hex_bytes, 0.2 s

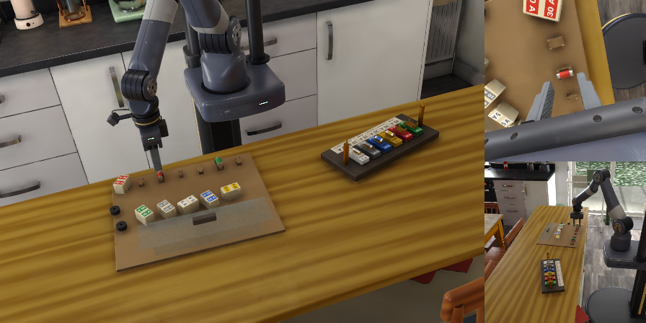R -295 752 1076, -1 100 0, -26 0 96, 37. Base. Camera 823, -5 58 81, 100 9 0

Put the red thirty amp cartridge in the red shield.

7FB7FF82A7FE7FF80EA9F800800800
